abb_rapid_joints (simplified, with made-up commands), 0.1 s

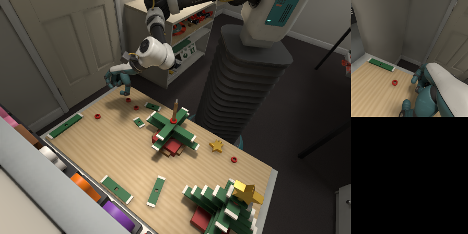R joints -15 72 107 27 -94 147, 357 -621 163, 35 -19 -92, -49 -87 0, 24, tips 17 20 107, 16 74 108, 7 43 74, -10 40 66, -22 40 59. Torso joints 363. Base. Camera 849 -422 637, -64 6 -77, -4 99 11
MoveAbsJ [-15.4,72.0,107.4,27.3,-93.9,146.9], v10, fine, tool0;
g_MoveTo 24.0;
Set_thumb [17.0,19.8,106.6];
Set_index [16.3,74.3,107.6];
Set_middle [6.6,43.3,73.7];
Set_ring [-9.9,40.1,65.8];
Set_little [-21.5,39.5,59.3];
Set_torso [362.8];
Set_base [0.0,0.0,0.0];

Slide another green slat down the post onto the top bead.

MoveAbsJ [-15.3,72.0,107.5,27.3,-94.0,146.9], v200, fine, tool0;
g_MoveTo 24.2;
Set_thumb [17.1,19.4,106.5];
Set_index [16.9,74.7,107.4];
Set_middle [6.6,43.5,73.0];
Set_ring [-9.9,40.0,65.8];
Set_little [-20.8,39.5,58.6];
Set_base [-9.9,-35.6,0.5];
